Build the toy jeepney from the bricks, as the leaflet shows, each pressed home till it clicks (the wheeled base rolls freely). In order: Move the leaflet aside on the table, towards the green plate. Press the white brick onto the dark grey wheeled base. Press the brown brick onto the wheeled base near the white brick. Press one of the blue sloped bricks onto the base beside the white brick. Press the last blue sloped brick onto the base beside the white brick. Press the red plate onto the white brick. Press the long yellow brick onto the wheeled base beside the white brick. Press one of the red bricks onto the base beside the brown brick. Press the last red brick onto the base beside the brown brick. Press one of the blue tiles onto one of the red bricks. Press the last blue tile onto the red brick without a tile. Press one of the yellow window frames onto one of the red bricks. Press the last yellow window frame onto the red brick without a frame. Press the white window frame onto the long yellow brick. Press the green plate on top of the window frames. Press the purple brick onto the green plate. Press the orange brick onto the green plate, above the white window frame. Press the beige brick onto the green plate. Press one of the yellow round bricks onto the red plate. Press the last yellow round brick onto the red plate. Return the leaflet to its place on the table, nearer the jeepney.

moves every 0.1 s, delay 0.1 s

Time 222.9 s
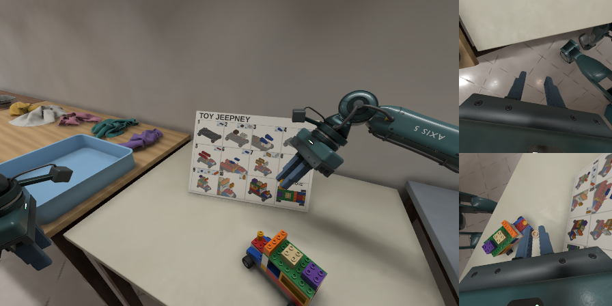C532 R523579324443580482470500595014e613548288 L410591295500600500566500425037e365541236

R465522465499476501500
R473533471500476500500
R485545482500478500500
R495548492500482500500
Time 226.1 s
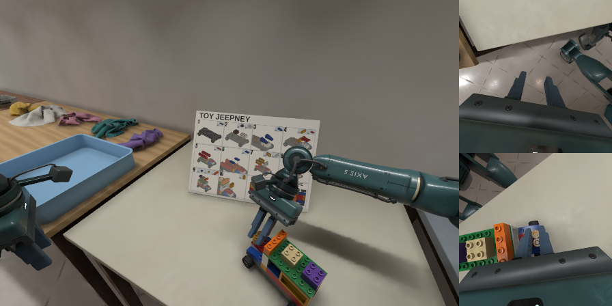C532 R514608314456582463435500576014e602561296 L410591295500600500566500425037e365541236

R500501500500500500510 L500500500
R500501500500500500507
hold
hold
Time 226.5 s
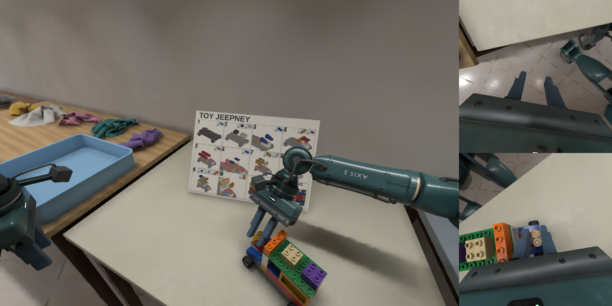C532 R514608314456582463435500576021e602561296 L410591295500600500566500425037e365541236

R500499500
hold
hold
R500497500
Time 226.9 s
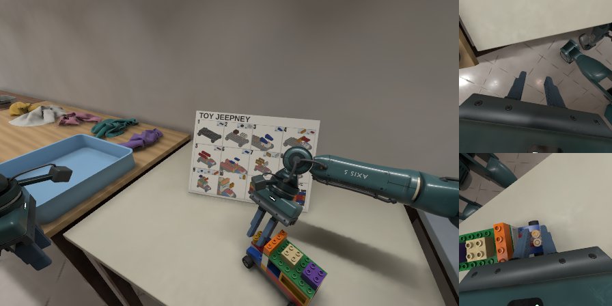C532 R514608314456582463435500576021e602561296 L410591295500600500566500425037e365541236

R500482500
R501465500500500499500
R506455501504500495500e503474502
R515456500507500491500e505468500
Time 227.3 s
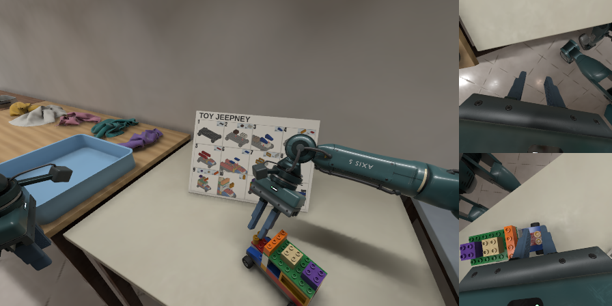C532 R515596314459584465435500576021e603554296 L410591295500600500566500425037e365541236

R531470498509500490500
R546486496509500489500
R553497496509500489500
R554501496508500489500
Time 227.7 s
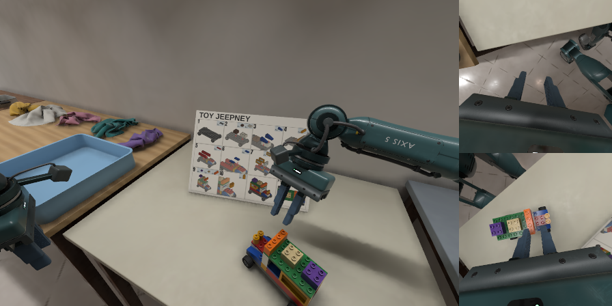C532 R532587313473593477435500576021e612546289 L410591295500600500566500425037e365541236

R555504496508500489500
R555504495509500489500
R555505495509500489500
R555505496509500489500e522497461
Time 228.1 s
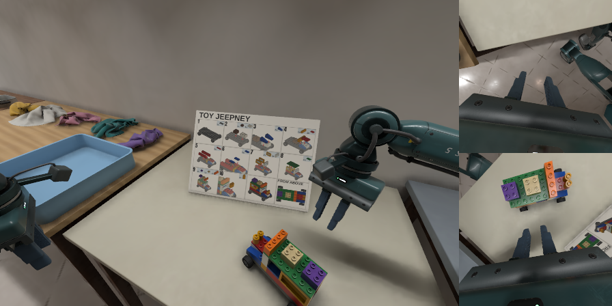C532 R555589311488599490436500577021e623545274 L410591295500600500566500425037e365541236

R555505496508500490500e519497460
R550504495507500491500
R531503496
R511501499501500498500
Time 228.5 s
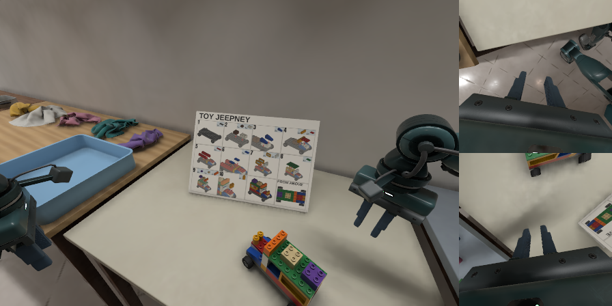C532 R575591309499600500436500577021e630546259 L410591295500600500566500425037e365541236

hold
hold
hold
B499501496
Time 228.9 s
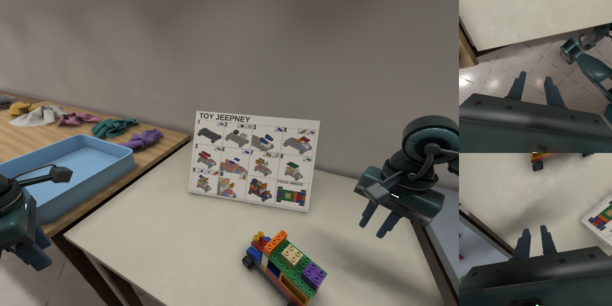C532 R575591310500600500436500577021e630546259 L410591295500600500566500425037e365541236

R500500500 B499503489
B499506481
B498510473
B498512465
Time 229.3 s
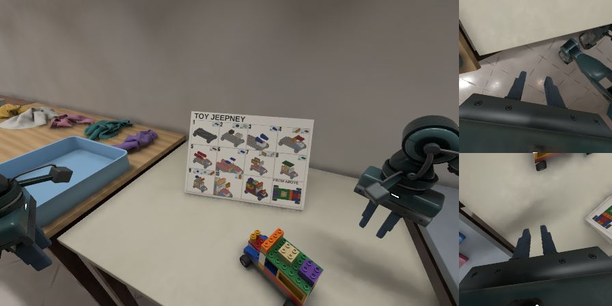C532 R575591309500600500436500577021e630546259 L410591295500600500566500425037e365541236

B498514458
B498517451
B497519444
B497521438
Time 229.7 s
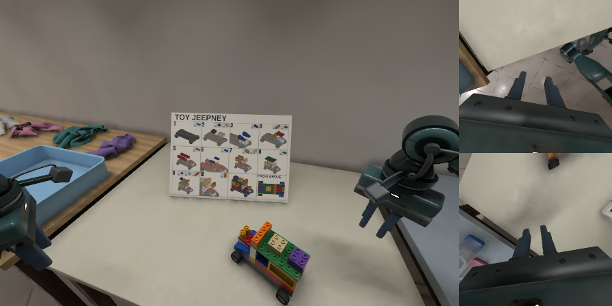C532 R575591309500600500436500577021e630546259 L410591295500600500566500425037e365541236

B497523433
B497524428
B497525424
B497527421
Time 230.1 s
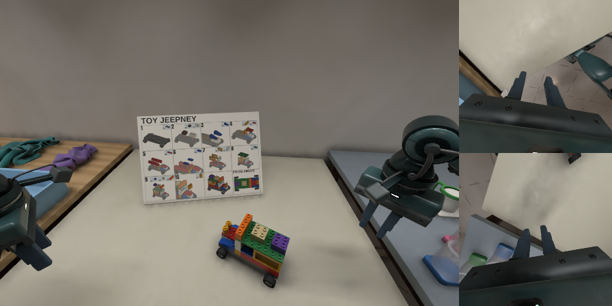C532 R575591310500600500436500577021e630546259 L410591295500600500566500425037e365541236

B496528419
B496529417
B497529415
B497529415
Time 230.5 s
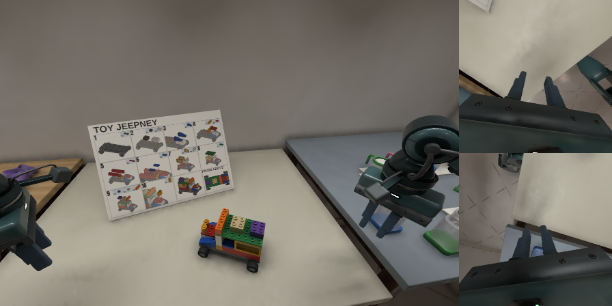C532 R575591310500600500436500577021e630546259 L410591295500600500566500425037e365541236

B497528416
B497528417
B497528418
B497527421
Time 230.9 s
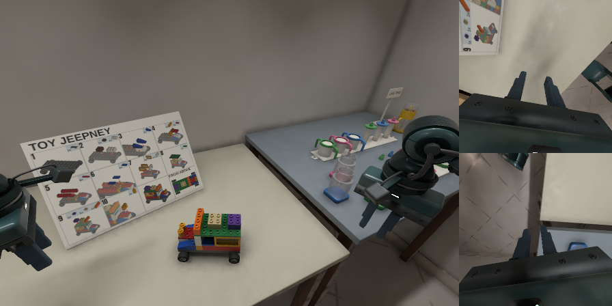C532 R575591309500600500436500577021e630546263 L410591295500600500566500425037e366541232

B497525425
B497524430
B497522434
B497520440
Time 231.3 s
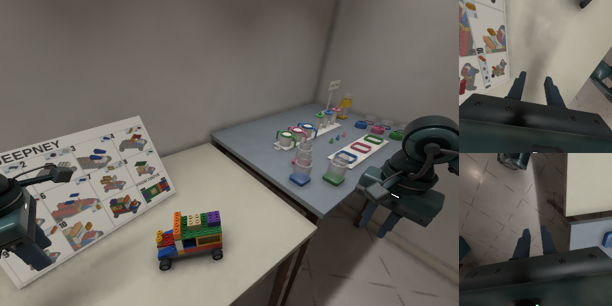C532 R575591310500600500436500577021e630546259 L410591295500600500566500425037e365541236

B497518446
B497516452
B498514458
B498512466
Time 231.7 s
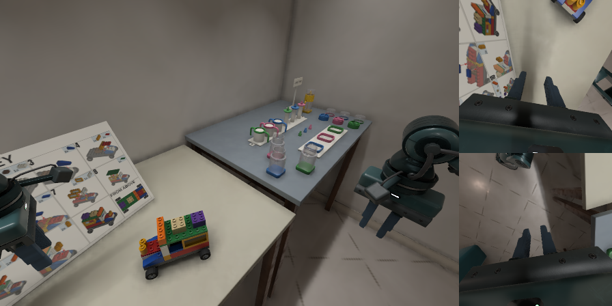C532 R575591310500600500436500577021e630546259 L410591295500600500566500425037e365541236

B499509474
B499506482
B499503490
hold
